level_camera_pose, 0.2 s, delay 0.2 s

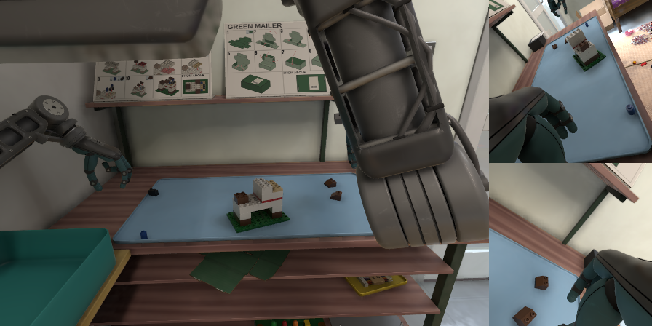R 311 245 686, 6 99 12, 19 -13 97, 19, tips 15 23 125, 15 70 125, 6 44 74, -10 40 66. L -373 273 613, 0 100 0, -93 0 -36, 43, tips 15 -18 124, 24 -76 125, 7 -76 125, -10 -40 66. Base. Camera 399, -1 34 94, 100 3 0
R578561421506599512519487597019t500500500i500500500m500500500r500500500 L407568403500600500407500464043t500500500i500500500m500500500r500500500 B500500500

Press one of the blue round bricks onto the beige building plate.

R588575403502600502531497595019t500501499m500500499r500500499 Li499500500
